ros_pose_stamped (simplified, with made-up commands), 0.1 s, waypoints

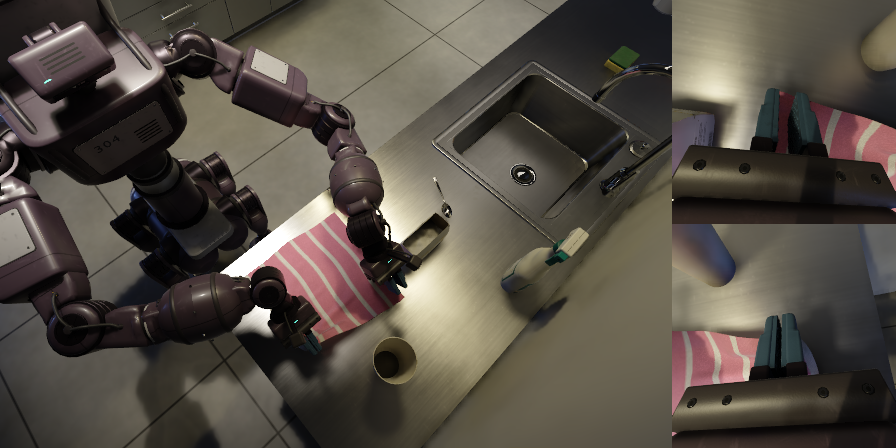R 788 23 85, 77 -2 -64, -3 -100 0, 2. L 817 263 65, 71 -1 -71, -1 -100 1, 13. Camera 886 -2 925, -30 28 -91, 67 74 0
right_pose: {position: {x: 0.7881, y: 0.0225, z: 0.0845}, orientation: {x: 0.906, y: -0.013, z: 0.424, w: 0.006}}
right_gripper: {position: 0.0023}
left_pose: {position: {x: 0.8169, y: 0.2629, z: 0.0654}, orientation: {x: 0.924, y: -0.003, z: 0.382, w: 0.006}}
left_gripper: {position: 0.0130}

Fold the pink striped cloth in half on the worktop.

right_pose: {position: {x: 0.7883, y: 0.0228, z: 0.0841}, orientation: {x: 0.907, y: -0.013, z: 0.421, w: 0.005}}
right_gripper: {position: 0.0056}
left_pose: {position: {x: 0.8413, y: 0.2569, z: 0.0395}, orientation: {x: 0.941, y: -0.003, z: 0.339, w: 0.007}}
left_gripper: {position: 0.0196}
